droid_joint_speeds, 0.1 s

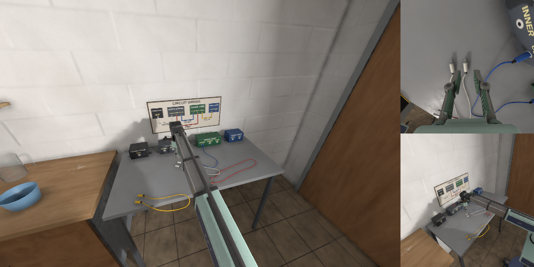R joints -5 101 150 185 0 -101 -52, 826 73 913, 0 0 -100, 84 -54 -1, 28. Torso joints 503. Base. Camera 42 144 1519, 84 -25 -49, -29 -96 0

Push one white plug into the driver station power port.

[0.01, 0.00, 0.002, 0.002, 0.00, -0.02, -0.01, 0.71, 0.000, 0.000, 0.000, 0.00]
